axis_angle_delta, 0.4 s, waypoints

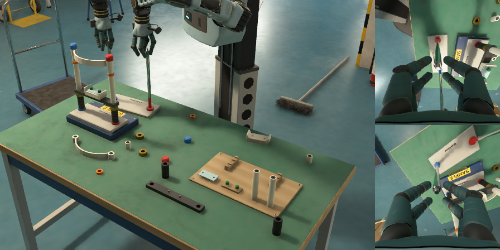R 459 -192 1026, 0 0 -100, -1 100 0, 21, tips 19 -19 131, 19 18 131, -19 18 131, -19 -18 131. L 340 -42 1026, 0 0 -100, 88 47 0, 20, tips 19 18 131, 19 -18 131, -19 -18 131, -19 18 131. Base. Camera 1052 1641 1787, -41 -75 -52, -88 48 0

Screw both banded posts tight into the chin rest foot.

right position: -0.2 1.0 0.0; rotation: 0.00 0.00 1.00 28.1; gripper: 2.1; thumb: 0.0 0.1 0.0; index: 0.0 0.0 0.0; middle: 0.0 -0.1 -0.1; ring: 0.0 0.0 0.0
left position: 0.9 0.9 0.0; rotation: 0.00 0.00 1.00 41.0; gripper: 2.0; thumb: 0.0 0.0 0.0; index: 0.0 0.0 0.0; middle: 0.0 0.0 0.0; ring: 0.0 0.0 0.0
base: 0.0 0.0 0.0
